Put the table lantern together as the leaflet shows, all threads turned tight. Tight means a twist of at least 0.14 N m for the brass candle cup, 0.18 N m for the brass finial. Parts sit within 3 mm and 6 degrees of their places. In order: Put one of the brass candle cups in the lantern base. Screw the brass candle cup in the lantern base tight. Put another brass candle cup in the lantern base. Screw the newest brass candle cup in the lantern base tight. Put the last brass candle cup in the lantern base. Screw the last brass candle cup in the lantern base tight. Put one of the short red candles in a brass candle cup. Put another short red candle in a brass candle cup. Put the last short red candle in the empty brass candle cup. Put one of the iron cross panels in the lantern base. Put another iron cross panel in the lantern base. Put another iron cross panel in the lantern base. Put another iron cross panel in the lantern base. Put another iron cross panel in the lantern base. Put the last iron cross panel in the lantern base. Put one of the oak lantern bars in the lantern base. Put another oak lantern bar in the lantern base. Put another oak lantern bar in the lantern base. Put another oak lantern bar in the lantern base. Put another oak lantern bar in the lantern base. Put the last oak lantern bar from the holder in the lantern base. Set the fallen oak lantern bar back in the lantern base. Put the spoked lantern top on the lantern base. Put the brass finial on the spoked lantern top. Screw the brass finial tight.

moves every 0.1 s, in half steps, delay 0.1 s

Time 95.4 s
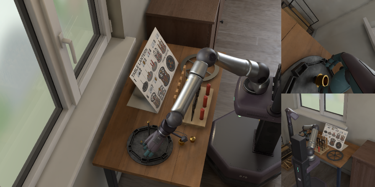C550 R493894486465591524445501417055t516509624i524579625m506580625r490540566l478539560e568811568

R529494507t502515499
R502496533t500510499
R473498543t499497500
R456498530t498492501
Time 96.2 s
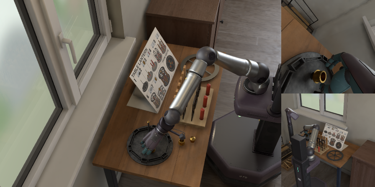C550 R490894489465591523445500417050t515514625i524579625m506580625r490540566l478539560e567812569

R551496468t502504500e513484482
R552496486t506508500e518474492
R536496512t507512500e516474508
R504498536t504509500e504486523
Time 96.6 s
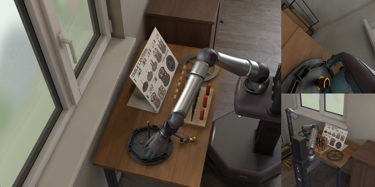C550 R496894484465591523445500416055t513509624i524579625m506580625r490540566l478539560e569810566

R474498546t500501500e493504529
R456498530t499498500e484520520
R455498506e480532501
R475498482e485528484
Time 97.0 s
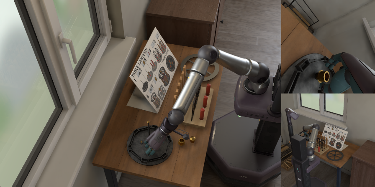C550 R494894490465591523445500417048t516516624i524579625m506580625r490540566l478539560e569809570

R503498463e495516473
R532498461e506498472
R551496468
R552496486t505508500
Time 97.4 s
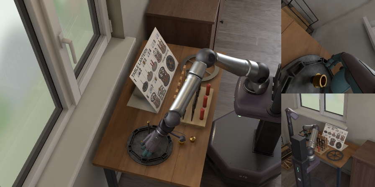C550 R491894486465591524445501417057t511508624i524579625m506580625r490540566l478539560e567812568

R536496512t507512500
R504498536
R472498545t500501500
R456498530t499498500
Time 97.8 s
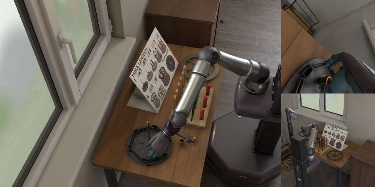C550 R498894486465591523445500416048t517516624i524579625m506580625r490540566l478539560e570808568

R455498506
R475498482
R503498465t499499500
R531498463e505498474
